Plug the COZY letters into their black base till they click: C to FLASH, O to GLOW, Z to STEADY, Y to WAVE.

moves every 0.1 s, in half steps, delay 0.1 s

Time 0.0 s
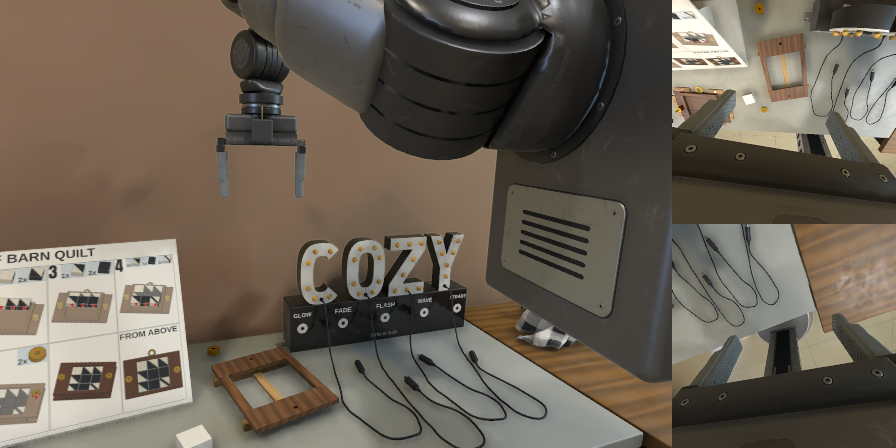C511 R594536420500600500598500518110e650450439 L469527429500600500598500518110e446445374

hold
R500494500 L500494500
R500482500e500484500 L500482500e500484500
R500466500e500466500 L500466500e500466500
R500454498e500454500 L502452500e500454500
R500448498e502450498 L502446498e502452498
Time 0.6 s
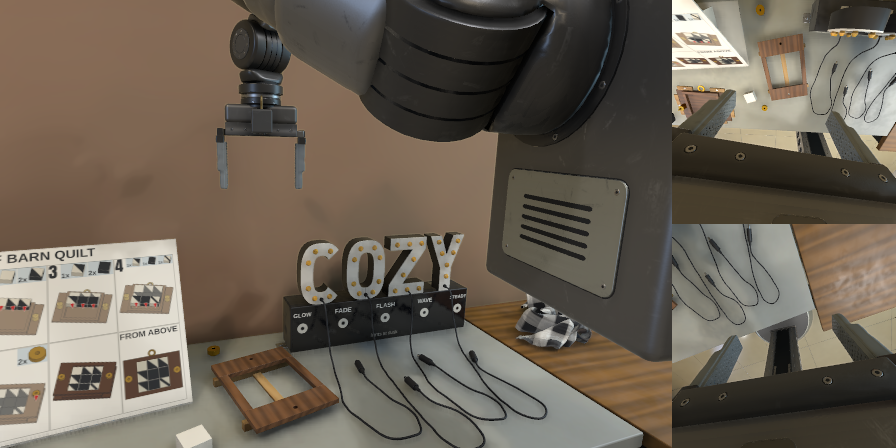C511 R594530420500600500598500518110e650444439 L469521429500600500598500518110e446439374

R500450498e502452498 L500450498e502454498
R502456500e500456500 L500458500e500458500
R500456500e500456500 L500458500e500456500
R500456502e500456500 L500456500e500456500
R500458500e500458500 L500456500e500456500
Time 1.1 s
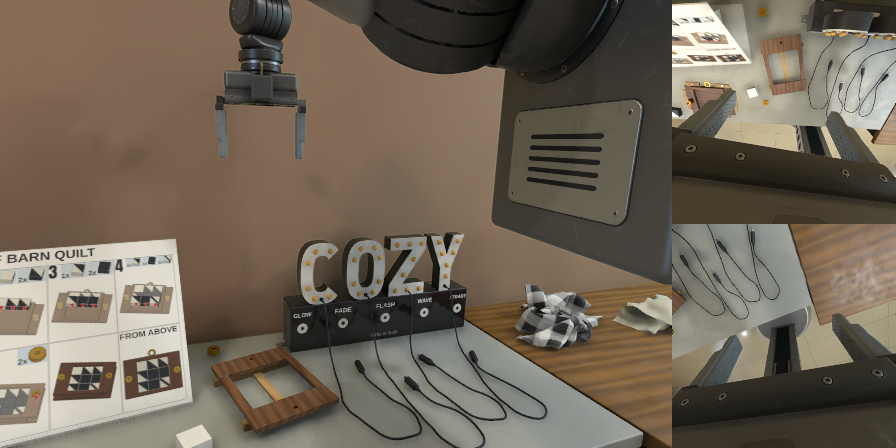C511 R594518420500600500598500518110e650432438 L469508429500600500598500518110e446427373

R502462498e500460502 L500460498e500460502
R500468498e498466504 L500468500e498462502
R500482500e496478504 L500482500e498476502
L500496500
hold
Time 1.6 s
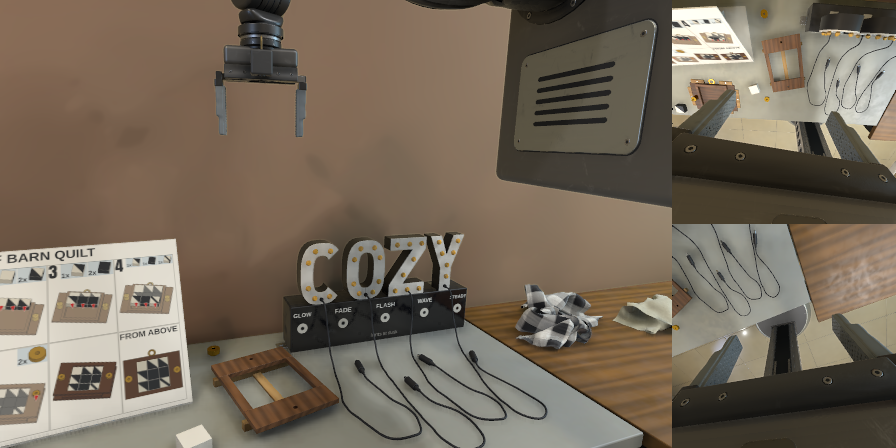C511 R594512420500600500598500518110e650425439 L469502429500600500598500518110e446420374

hold
hold
hold
B500500497
B500500485
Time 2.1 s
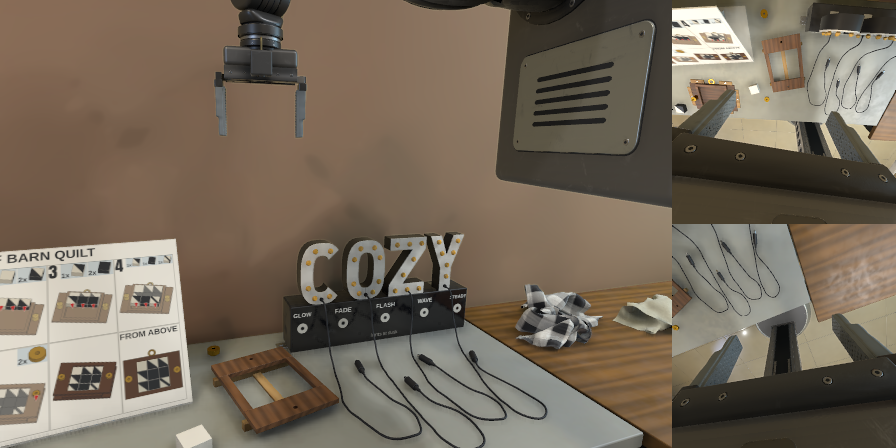C511 R594512420500600500598500518110e650425439 L469502429500600500598500518110e446420374

B500500466
L506498504 B500500449
R508500502 L510498505 B500500442
B500500443
B500500453
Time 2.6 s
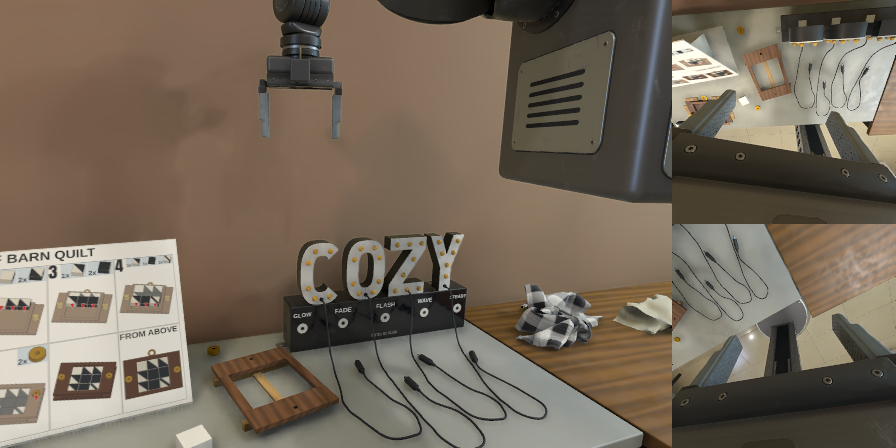C511 R609512418500600500600500503110e664425429 L487502446500600500600500503110e454420391

B500500471
L490500495
R490498497
hold
hold
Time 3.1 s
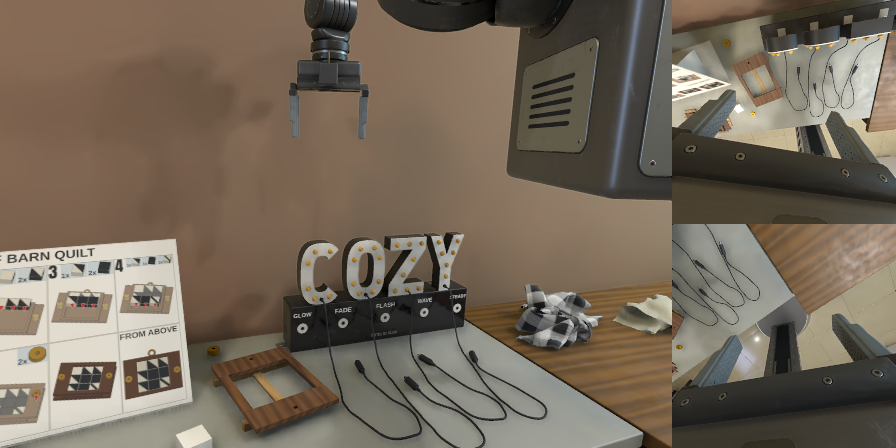C511 R615512415500600500600500496110e674425421 L495502452500600500600500496110e461420403

hold
hold
hold
hold
hold
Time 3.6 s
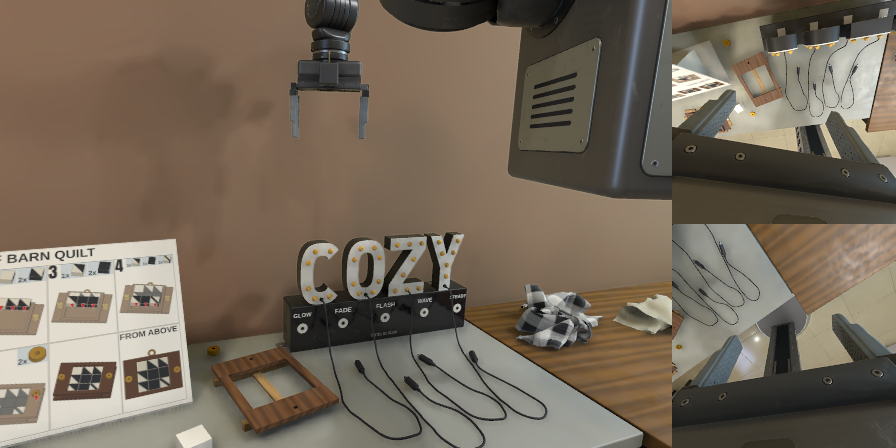C511 R616512415500600500600500496110e674425421 L496502452500600500600500496110e461420403

hold
L510512499500500500460
L524526499502500500460
L540550498502500500460
L554570497502500500460
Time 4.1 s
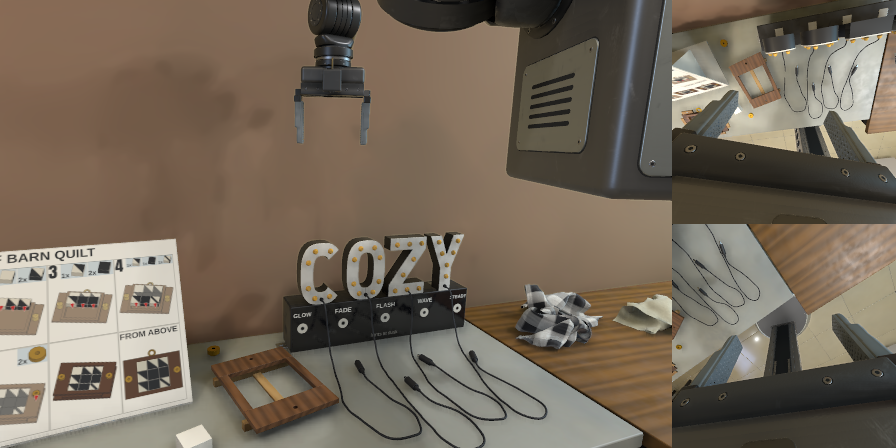C511 R615512415500600500600500496110e674425421 L498506452500600501600500496097e461421404

L562582497502500500460
L566584498504500498462
L566586498504500498500e529556550
L566584496504500498500e533560550
L566586496506502500500
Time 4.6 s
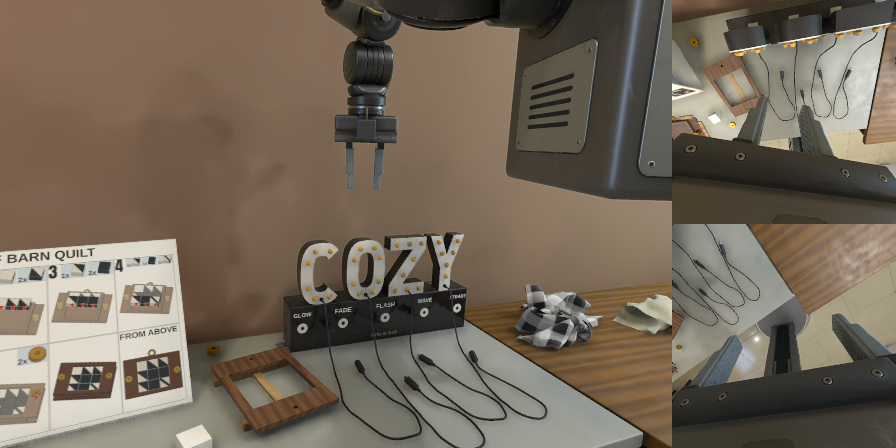C511 R615512415500600500600500496110e674425421 L516529451500600503600500496038e469435419

L566584498508502498500
L568586498508500498500e548568547
L566584498510500499500e548578543
L566584498512500499500
L566584498512500499500
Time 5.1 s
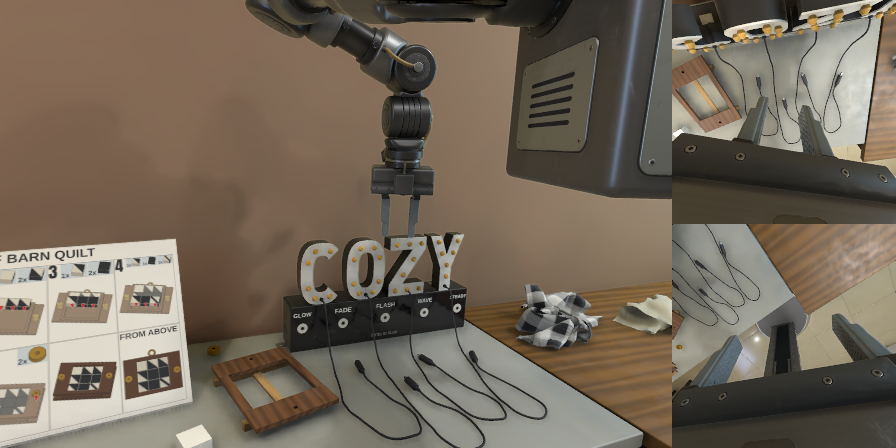C511 R615512415500600500600500496110e674425421 L533551451500599511600500495038e482453430

L566584500514502499500e557582529
L566584500516502499500e547610519
L566584500518502499500e544620510
L564586499520500499500e550606507
L566584502522502497500e560590501
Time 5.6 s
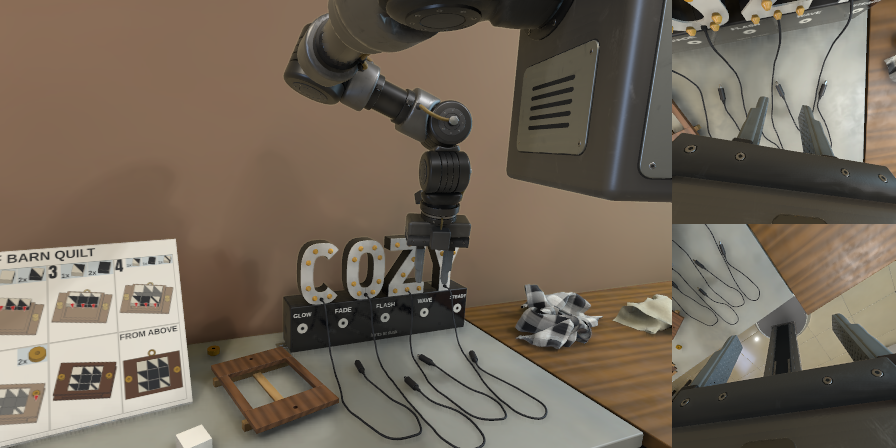C511 R615512415500600500600500496110e674425421 L549571451501597523600500494038e492473435

L566584502522502497500e562586495
L566580502524502499500e553600485
L566580502524502499500e542618468
L558574501524502497500e530614460
L548562503520502499500e522592461
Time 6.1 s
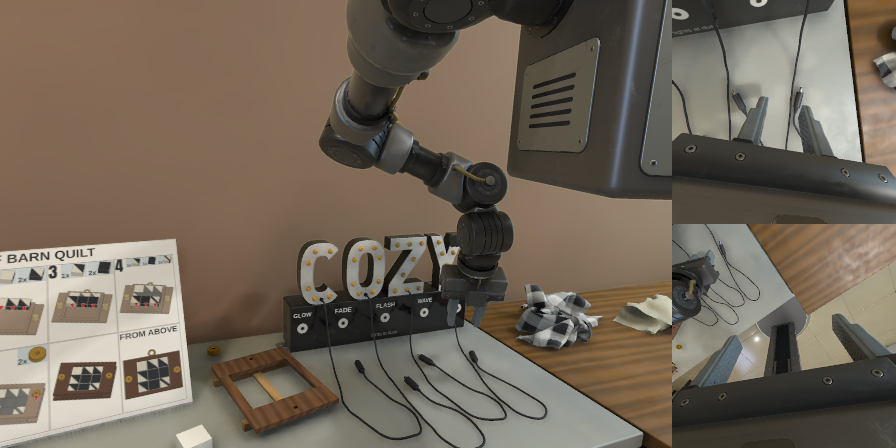C511 R616512415500600500600500496110e674425421 L566592451503591541600500493038e507499432

L532546502516500499500e514566469
L522526501510500499500e507538480
Le501516490
L504502502
hold
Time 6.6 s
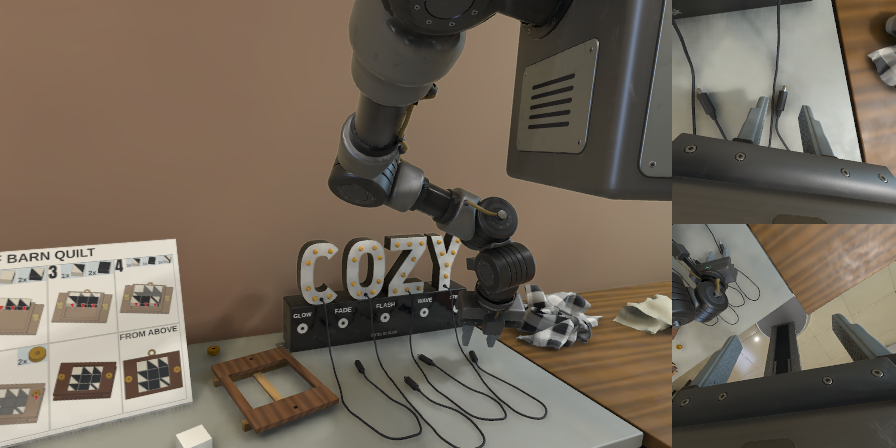C511 R615512415500600500600500496110e674425421 L573601451503587550600500493038e511514425

hold
hold
Le491514489
Le476540471
L500502498e468562454
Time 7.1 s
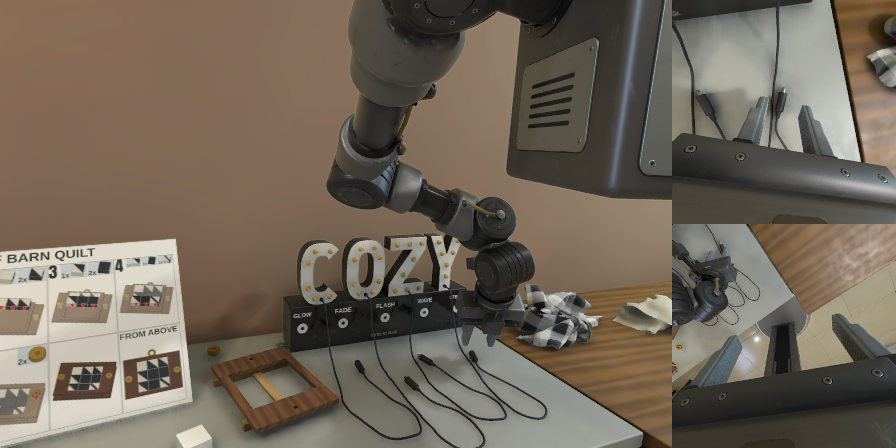C511 R616512415500600500600500496110e674425421 L573601452503587550600500493038e509517423

Le469566446
Le473562444
Le477558443
Le481556443
Le485550443
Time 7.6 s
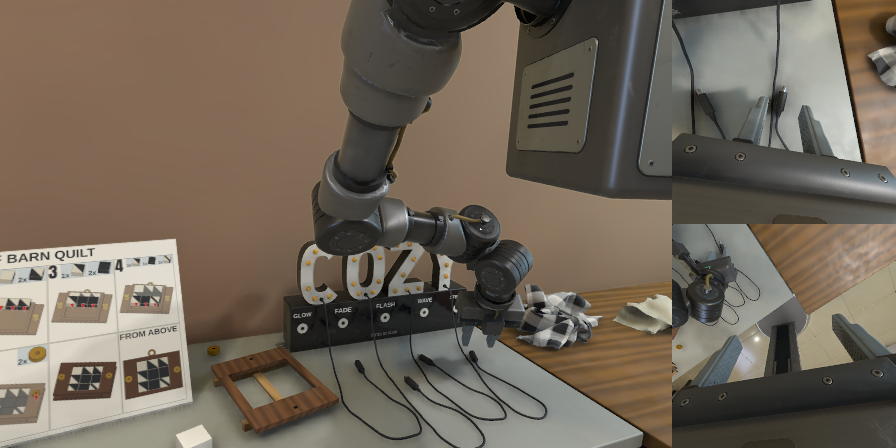C511 R615512415500600500600500496110e674425421 L573601452503587549600500493038e504530411

L500498500e489544445
Le493540448
Le495536450
Le498532454
hold
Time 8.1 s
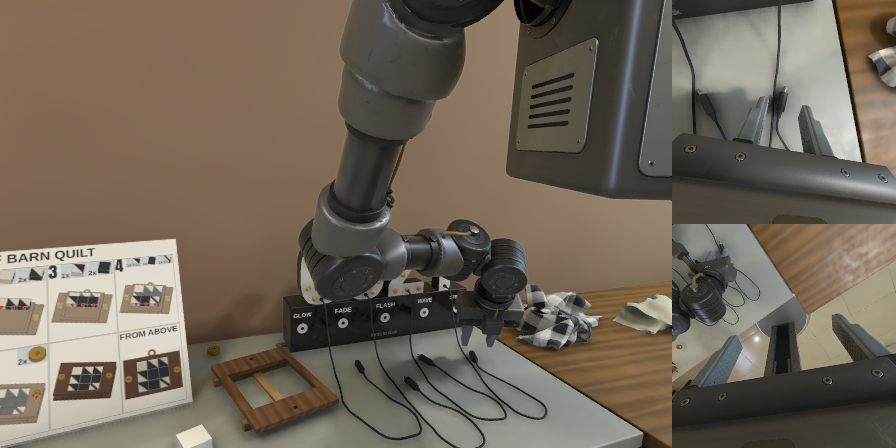C511 R615512415500600500600500496110e674425421 L572601452503587549600500493038e502544394

Le499506490
L500500500
hold
hold
L500500502500500500478
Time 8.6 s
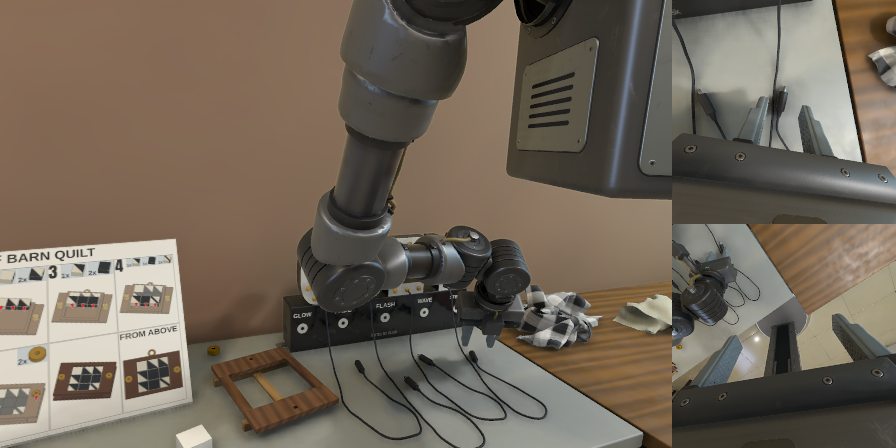C511 R615512415500600500600500496110e674425421 L572601452503587550600500493038e502545393

L500510508500502500500
L499520514
L499530514500502500500
L501534512500502500500
L506526504
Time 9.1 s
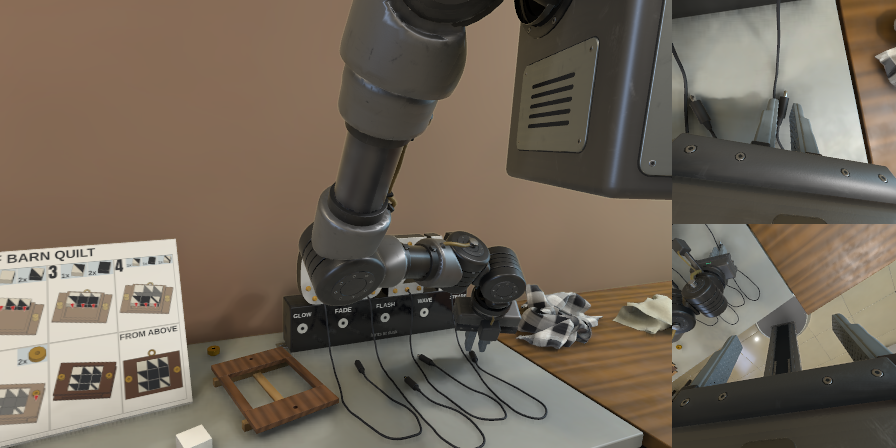C511 R615512415500600500600500496110e674425421 L572607454504587550600500492016e502543396

L510514501
L514504499
L512502499
L508506498
L502508498
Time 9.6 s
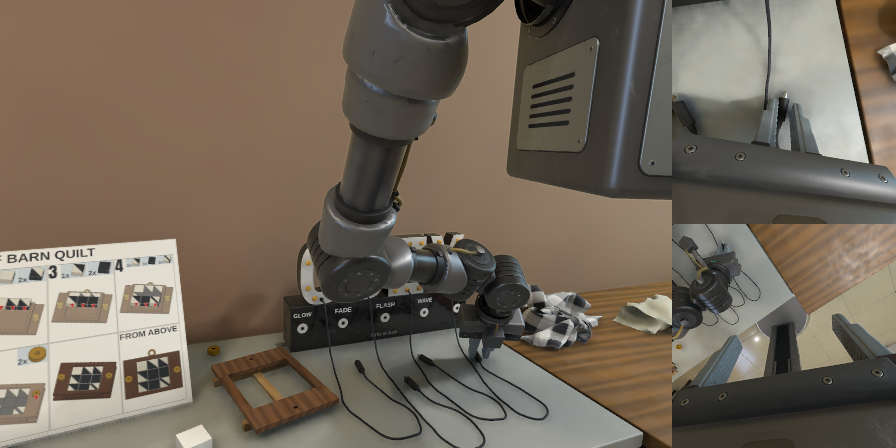C511 R615512415500600500600500496110e674425421 L575609454504587550600500491016e504543397

L500506500
L500502500
hold
L500500498500500500484
L500500500
L500500500
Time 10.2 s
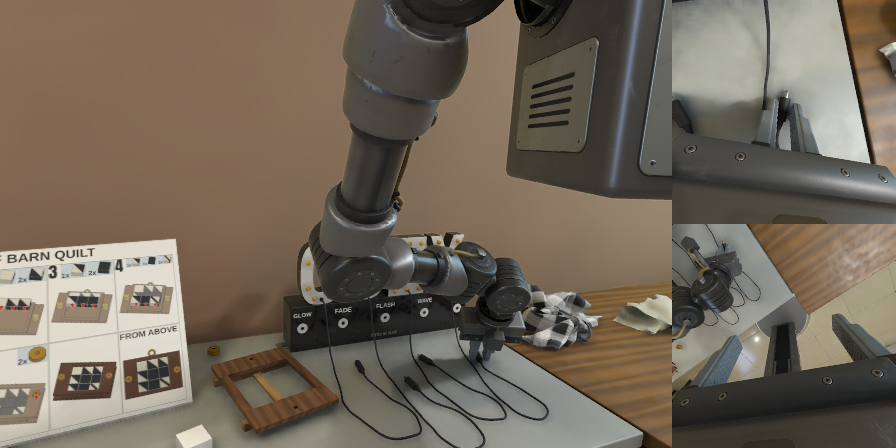C511 R615512415500600500600500496110e674425421 L575610454504587550600500491015e505543397

hold
hold
hold
L498482500500496500500
L496464502500488500500
L483448509500476500500
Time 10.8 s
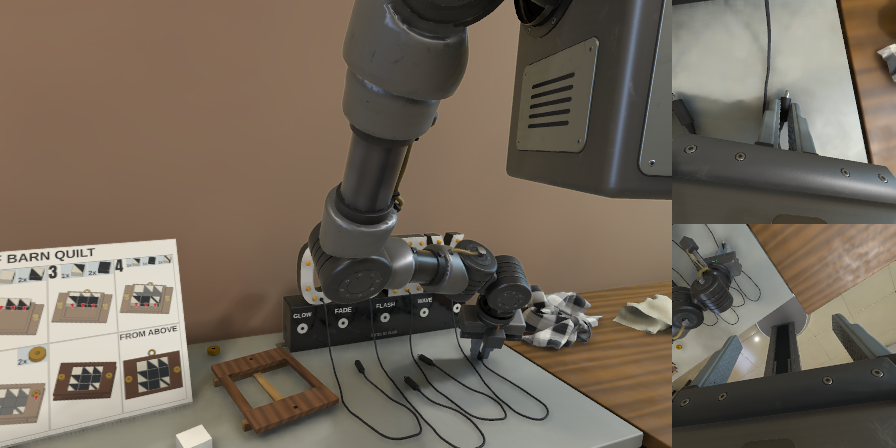C511 R615512415500600500600500496110e674425421 L575606454503587550600500495011e505543396

L471446516500468500500
L454460528500462500500
L444478537502462502500
L441494547502466502500
L445498557500472500500
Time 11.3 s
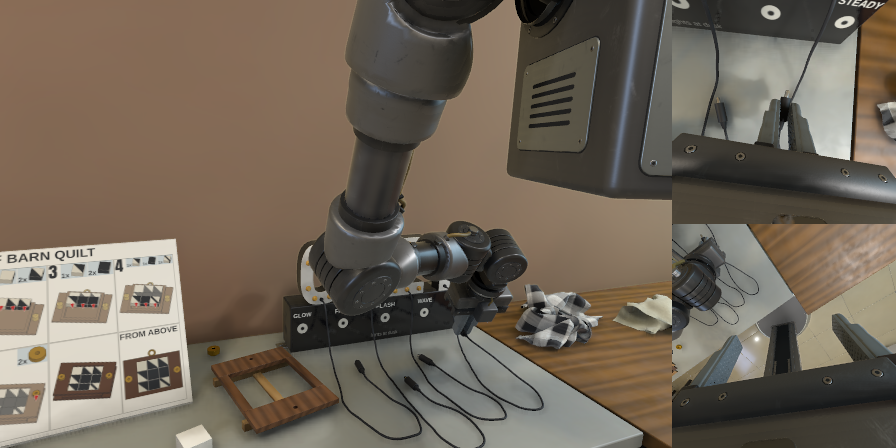C511 R615512415500600500600500496110e674425421 L563598462487586549597500525011e506545394

L455502564500480500500
L467502562500490500500
L477500549
L486500533
L493500518
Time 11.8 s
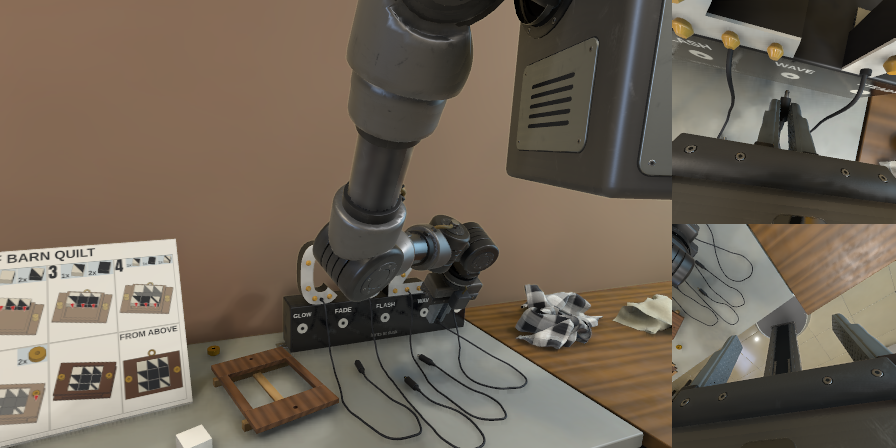C511 R615512415500600500600500496110e674425421 L555599475483587547594500534011e508542399

hold
hold
hold
L498500504
L495500510
L495498512
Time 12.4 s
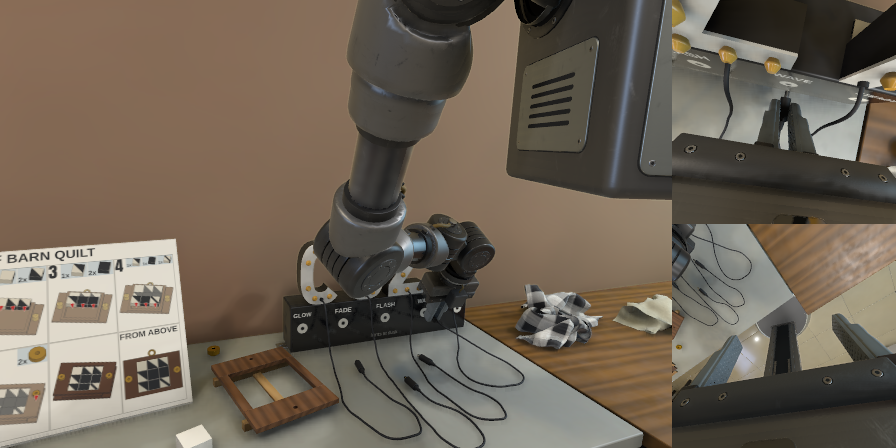C511 R615512415500600500600500496110e674425421 L555599477483587547594500534011e508542399

L497500512
L497500512
L495498514
L493498520504498500500
L489498525
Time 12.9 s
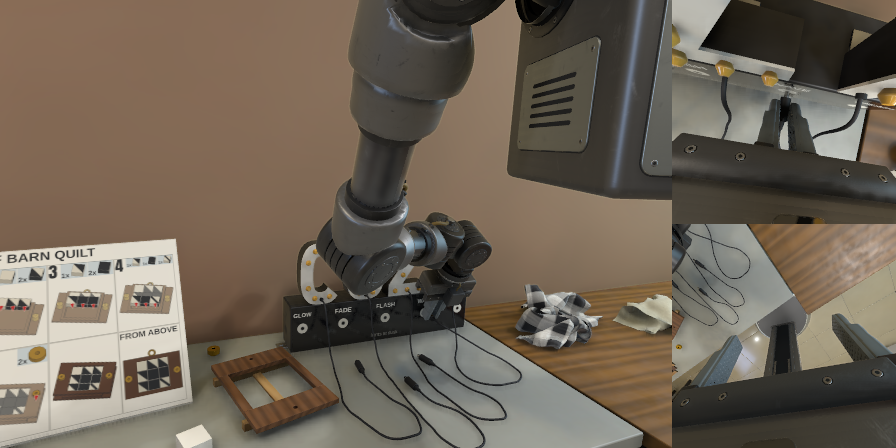C511 R616511415500600500600500496110e674425421 L554599479483587546594500534011e509541401

L489500525e493486518
L489500527506498500500
hold
hold
L489500525
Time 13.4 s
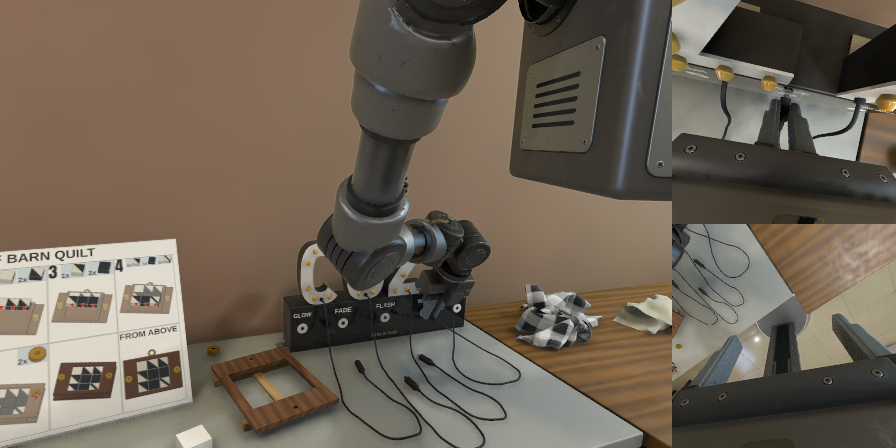C511 R616511414500600500600500496110e674425421 L554598479483587547594500534011e509540402

hold
hold
hold
L489500525
L487500527
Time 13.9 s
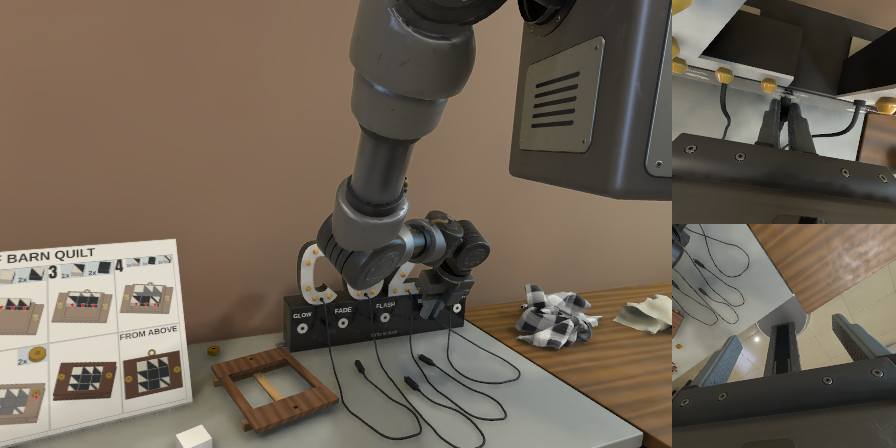C511 R616511414500600500600500496110e674425421 L554598480483587547594500534011e509540402

hold
hold
hold
hold
hold
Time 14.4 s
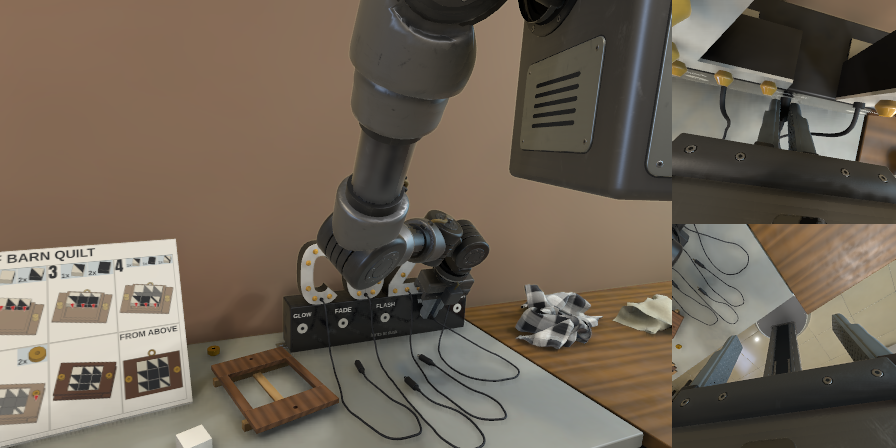C511 R616511414500600500600500496110e674425421 L554598480483587547594500534011e509540402

L491500518
L495500512504498500500
L498500504502500500500
L500500496
hold
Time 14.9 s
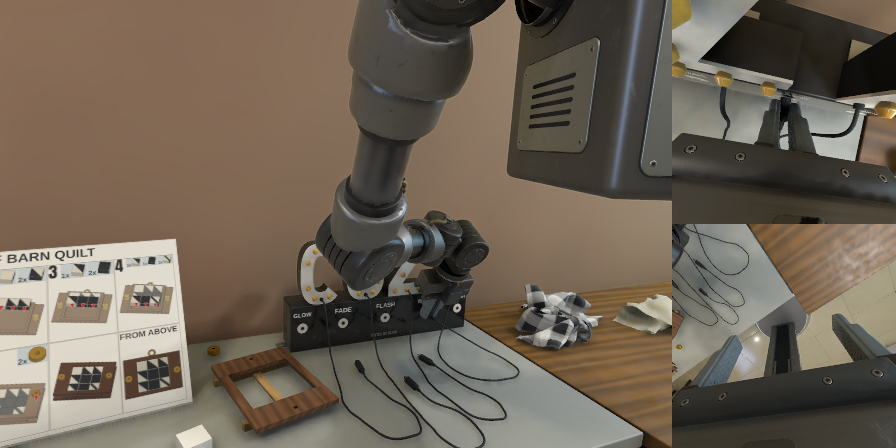C511 R615512416500600500600500496110e674425421 L554598480483587547594500534011e508540402

L500500496
hold
hold
hold
L500500498
L500500500498500500513
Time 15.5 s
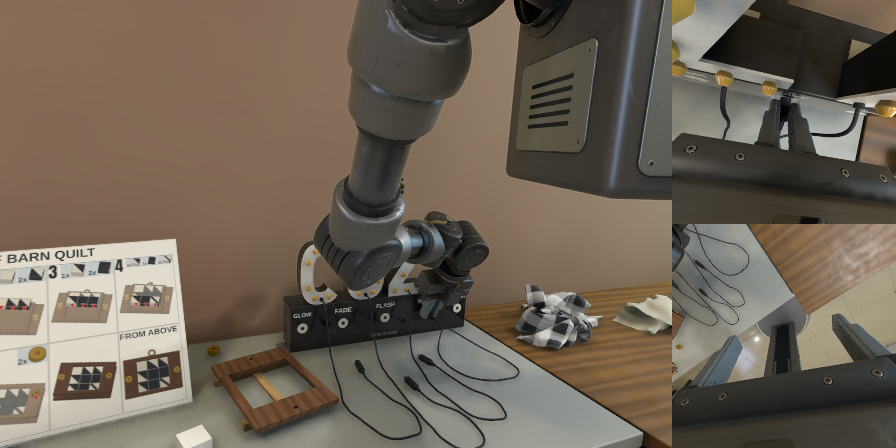C511 R615512416500600500600500496110e674425421 L553598480483586548594500534011e508540402

hold
hold
hold
L500498500
L502486492
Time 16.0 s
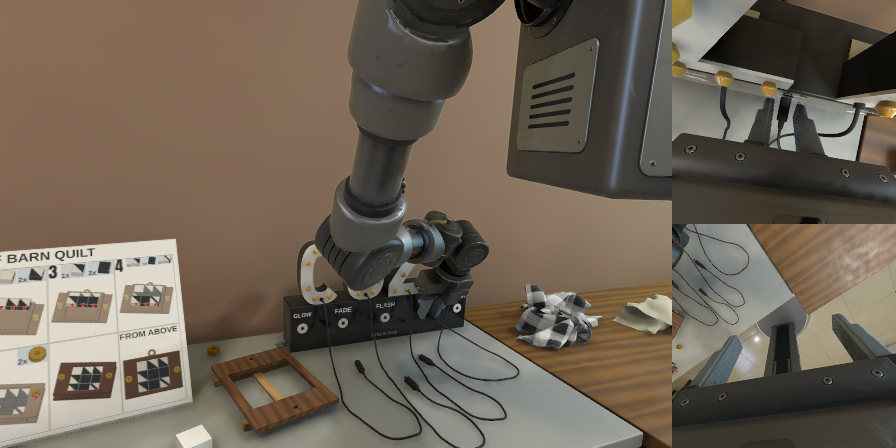C511 R615512415500600500600500496110e674425421 L553599480483587547594500534024e508540402

L507472476
L513466447500496500500
L514470417500490500514
L503492398500482500500
L486514395500476502500
